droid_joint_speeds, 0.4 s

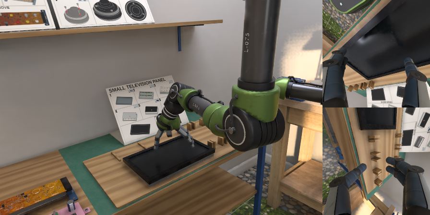R joints -33 -12 108 -2 -91 19, 440 -27 121, 69 18 -70, 68 17 71, 44, tips 0 -31 146, 12 30 147, -12 30 147. L joints 1 -7 101 -25 -70 -110, 481 243 93, 13 -21 -97, 46 88 -12, 126, tips 0 75 146, 12 -74 147, -12 -74 147. Torso joints 766. Base. Camera -316 576 556, 89 -32 -33, -36 -93 -6

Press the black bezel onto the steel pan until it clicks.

[0.00, 0.00, 0.00, 0.00, 0.00, 0.00, 0.65, 0.000, 0.000, 0.000, 0.000, 0.000, 0.000, 0.000, 0.000, 0.000, 0.02, 0.07, -0.09, 0.16, 0.28, -0.72, 0.00, 0.000, 0.000, 0.000, 0.000, 0.000, 0.000, 0.000, 0.000, 0.000, 0.000, 0.000, 0.000, 0.000]
